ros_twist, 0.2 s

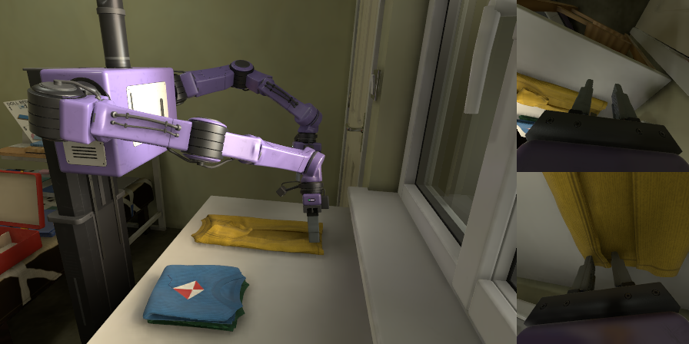R 588 9 790, 13 -32 -94, -1 95 -32, 32. L 543 259 874, 0 -21 -98, 97 22 -4, 36. Base. Camera 582 -794 1258, -18 93 -33, 98 19 1

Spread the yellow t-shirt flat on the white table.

right_twist: {linear: {x: -0.004, y: 0.010, z: 0.089}, angular: {x: 0.26, y: 0.02, z: 0.11}}
right_gripper: {position: 0.037}
left_twist: {linear: {x: 0.012, y: -0.038, z: -0.011}, angular: {x: 0.01, y: -0.02, z: -0.07}}
left_gripper: {position: 0.038}
cmd_vel: {linear: {x: 0.000, y: 0.000}, angular: {z: 0.00}}
